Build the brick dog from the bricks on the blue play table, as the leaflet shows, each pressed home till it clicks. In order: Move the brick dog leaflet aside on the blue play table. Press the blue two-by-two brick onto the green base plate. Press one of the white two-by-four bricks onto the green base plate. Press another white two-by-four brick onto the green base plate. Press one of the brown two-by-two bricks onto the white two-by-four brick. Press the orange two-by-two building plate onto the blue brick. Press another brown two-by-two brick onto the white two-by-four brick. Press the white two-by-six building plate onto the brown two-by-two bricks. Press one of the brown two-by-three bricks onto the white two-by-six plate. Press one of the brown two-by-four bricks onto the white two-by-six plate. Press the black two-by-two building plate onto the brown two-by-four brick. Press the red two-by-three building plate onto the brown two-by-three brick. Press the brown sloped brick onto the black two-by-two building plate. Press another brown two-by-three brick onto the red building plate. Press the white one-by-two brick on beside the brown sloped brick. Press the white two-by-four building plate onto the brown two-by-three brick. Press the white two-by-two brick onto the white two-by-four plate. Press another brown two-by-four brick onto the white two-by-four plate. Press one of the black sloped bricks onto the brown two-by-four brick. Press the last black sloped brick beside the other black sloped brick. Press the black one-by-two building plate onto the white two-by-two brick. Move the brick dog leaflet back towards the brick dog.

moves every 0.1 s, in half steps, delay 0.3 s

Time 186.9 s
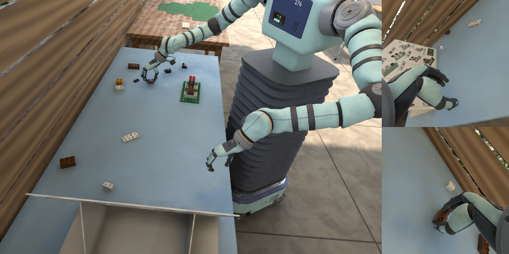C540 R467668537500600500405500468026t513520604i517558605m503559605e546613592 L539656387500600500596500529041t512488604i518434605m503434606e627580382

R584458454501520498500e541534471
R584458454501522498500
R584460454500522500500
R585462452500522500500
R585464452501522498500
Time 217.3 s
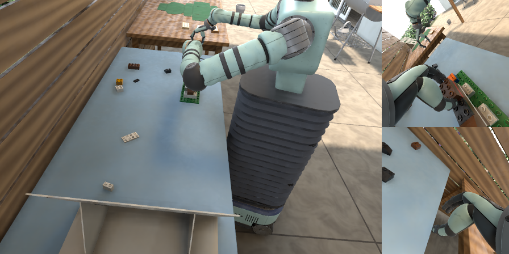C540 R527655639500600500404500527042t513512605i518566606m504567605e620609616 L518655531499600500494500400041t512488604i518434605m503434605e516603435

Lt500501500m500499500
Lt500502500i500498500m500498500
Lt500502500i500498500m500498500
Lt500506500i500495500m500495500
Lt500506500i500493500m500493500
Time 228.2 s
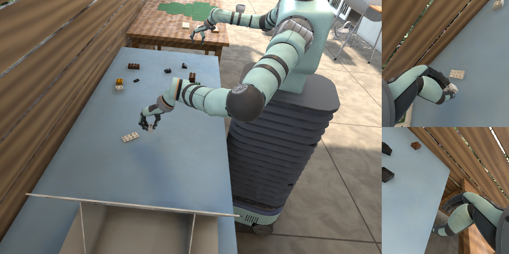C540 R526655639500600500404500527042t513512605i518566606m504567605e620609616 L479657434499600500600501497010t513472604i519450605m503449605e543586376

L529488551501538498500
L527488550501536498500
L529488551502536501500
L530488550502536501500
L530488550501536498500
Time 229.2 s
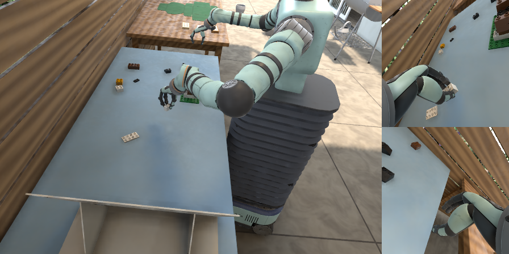C540 R526655639500600500404500527042t513512605i518566606m504567605e620609616 L494652463500600500574500432010t513472604i519450605m503449605e536586382

L528488549500538500500e469492527
L529488551500536500500e469498532
L529488551501536498500e471502533
L529488551501536498500
L527488550502536501500
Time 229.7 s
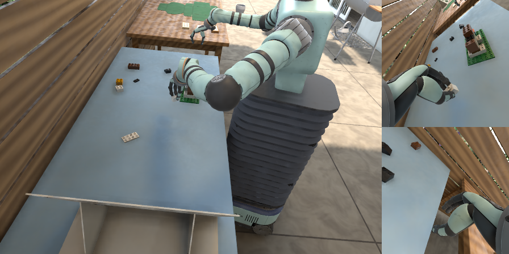C540 R526655639500600500404500527042t513512605i518566606m504567605e620609616 L501650478499600499546500411010t513472604i519450605m503449605e529586389

L530486554502538501500
L532486558500536500500t505475489i497518492
L537486566500532500500
L542488575501528498500
L537496566501518498500t503474489i502517493m500505498
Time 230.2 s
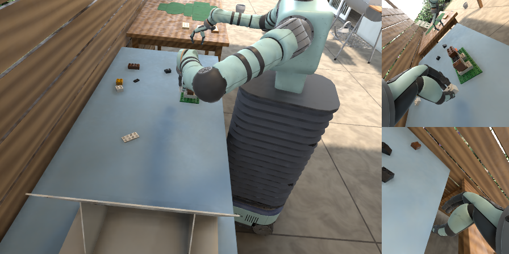C540 R526655639500600500404500527042t513512605i518566606m504567605e620609616 L508647493499600500512500401010t513472604i519450605m503449605e520587400

L529504551500508500500
L518512528t499475489i503518493
L507514508
L503508499
Lt498476489i501520491
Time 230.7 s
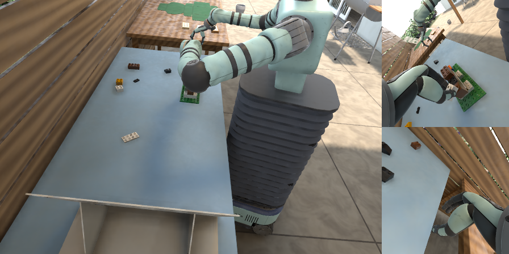C540 R526655639500600500404500527042t513512605i518566606m504567605e620609616 L517647510500600499494499400008t518471604i514449605m503452604e515592415

hold
L501498498
hold
Lt498476490
hold
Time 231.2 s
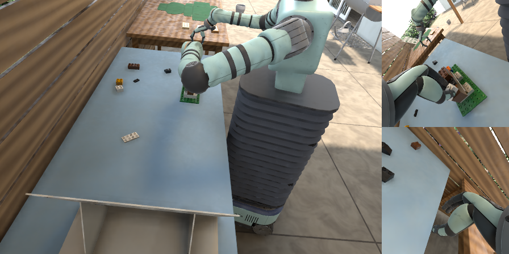C540 R526655639500600500404500527042t513512605i518566606m504567605e620609616 L517649511500600500494500400008t516471604i513449605m503451604e515593415

hold
hold
Lt498475489m501505498
L502498496
L503498495
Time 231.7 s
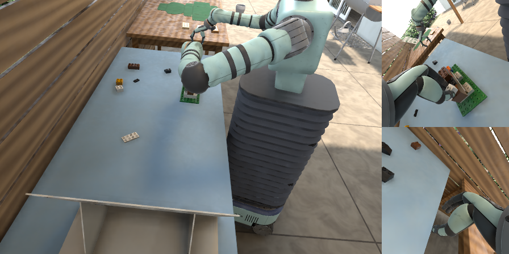C540 R526655639500600500404500527042t513512605i518566606m504567605e620609616 L517649511500600500494500400009t514472605i513450605m503451604e515593415

hold
hold
hold
L503498499500508500500
L503498499500514500500
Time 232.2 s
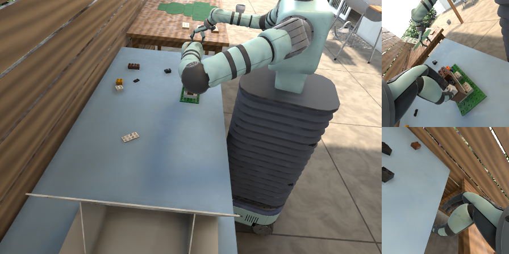C540 R526655639500600500404500527042t513512605i518566606m504567605e620609616 L517649510500600500494500400010t510472604i514450605m503449605e515593415

L503498499500514500500
L504500497500510500500t504476490m501508497
L502504496
L502504496500502500500
hold
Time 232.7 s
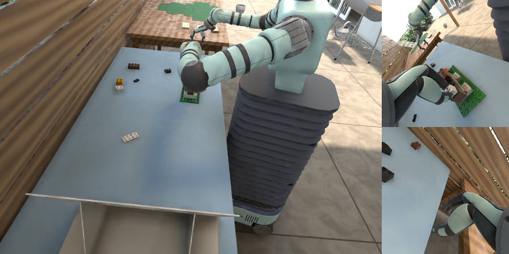C540 R526655639500600500404500527042t513512605i518566606m504567605e620609616 L518649510500600500485500401010t509472604i514450605m503449605e515592416

hold
hold
L503496499
L503494499500498500500t505475489i503519492m500508497
L503494499502486501500
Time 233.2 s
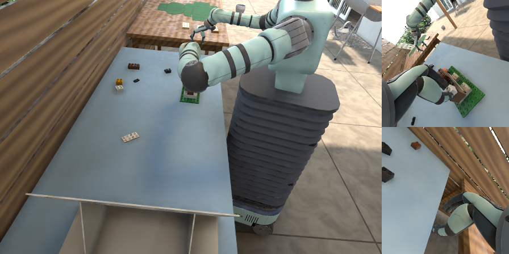C540 R526655639500600500404500527042t513512605i518566606m504567605e620609616 L518650510500600500484500401010t510472604i514450605m504449605e515593416

L501496498502476501500
L501500498500484500500
L503504499500494500500
hold
hold
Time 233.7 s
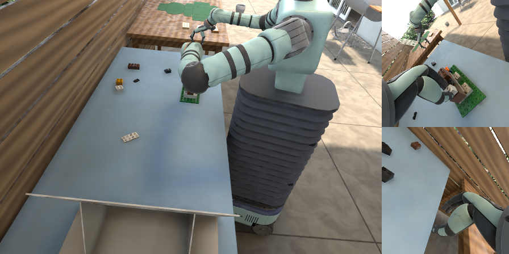C540 R526655639500600500404500527042t513512605i518566606m504567605e620609616 L518649510500600500495500400010t510472604i514450605m503449605e515594415

hold
L502502496t505473488i502520491
L502504496500502500500t505472486i502521490m500508496
L501506498t505471486
L501508498i498517492m500509496
